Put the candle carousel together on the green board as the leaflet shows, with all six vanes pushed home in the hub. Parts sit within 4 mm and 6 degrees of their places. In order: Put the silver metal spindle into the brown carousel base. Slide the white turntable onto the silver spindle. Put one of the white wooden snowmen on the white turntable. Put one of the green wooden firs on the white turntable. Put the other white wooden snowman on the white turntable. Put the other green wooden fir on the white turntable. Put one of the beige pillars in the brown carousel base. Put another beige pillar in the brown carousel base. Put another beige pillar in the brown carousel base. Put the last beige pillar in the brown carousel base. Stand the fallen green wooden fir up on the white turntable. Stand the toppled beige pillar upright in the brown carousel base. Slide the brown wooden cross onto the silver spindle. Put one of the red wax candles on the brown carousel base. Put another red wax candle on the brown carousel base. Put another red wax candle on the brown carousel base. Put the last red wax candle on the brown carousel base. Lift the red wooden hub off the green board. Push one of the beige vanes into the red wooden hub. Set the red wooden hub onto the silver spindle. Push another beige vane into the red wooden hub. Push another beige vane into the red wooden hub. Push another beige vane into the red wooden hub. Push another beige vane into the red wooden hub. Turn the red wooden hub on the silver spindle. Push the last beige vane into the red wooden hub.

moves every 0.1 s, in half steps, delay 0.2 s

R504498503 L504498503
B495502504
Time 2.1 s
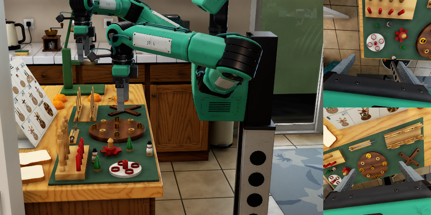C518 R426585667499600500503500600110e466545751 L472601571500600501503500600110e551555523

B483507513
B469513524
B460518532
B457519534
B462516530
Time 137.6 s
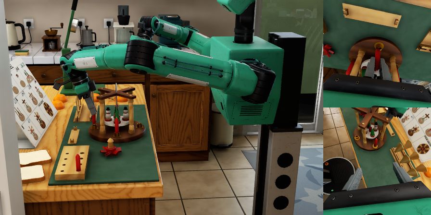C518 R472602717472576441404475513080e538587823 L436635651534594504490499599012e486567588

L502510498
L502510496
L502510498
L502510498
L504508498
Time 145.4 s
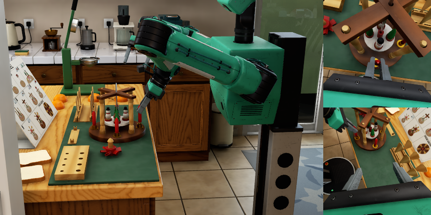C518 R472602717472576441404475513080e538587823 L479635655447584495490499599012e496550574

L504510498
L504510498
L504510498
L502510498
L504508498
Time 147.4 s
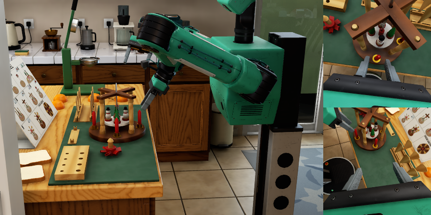C518 R472602718472576441404475513080e538587823 L484629653449586495490500600039e499546570

L477510383502506462500
L467512390502506462500
L445514402501506466500
L430520415501504472500
L423528420500504478500e504536480
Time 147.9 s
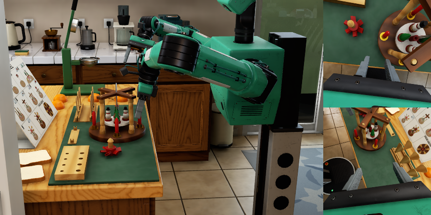C518 R472602717472576441404475513080e538587823 L478629625477597500495499600039e515557538

L427530423500504482500e497528492
L444524438499502488500
L462516458499500494500
L482508478
hold
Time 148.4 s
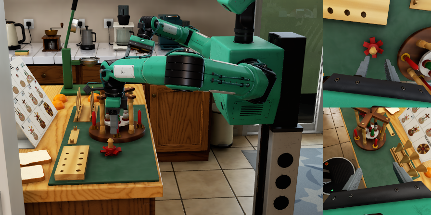C518 R471602717472576442404475513080e538587823 L459636604498600502498498600039e517566531

hold
L502498500
L502502500
L504520500
L506538503
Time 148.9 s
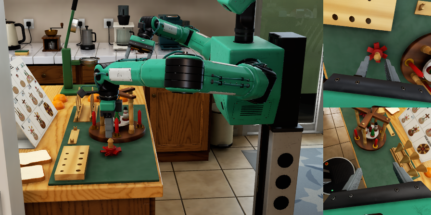C518 R472602717472576441404475513080e538587823 L457637601499600501498499600039e517567531

L504542500
L502536500500502500500
L504526498e494508503
L504516498500500500470
hold
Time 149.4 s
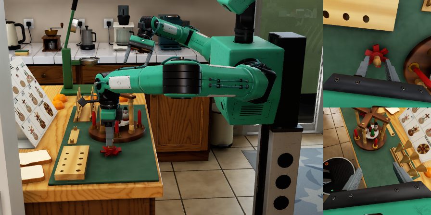C518 R472602717472576441404475513080e538587823 L457646602499600501499499600039e515572531

hold
hold
L502494500
L502476500500498500500
L503452508500490500500
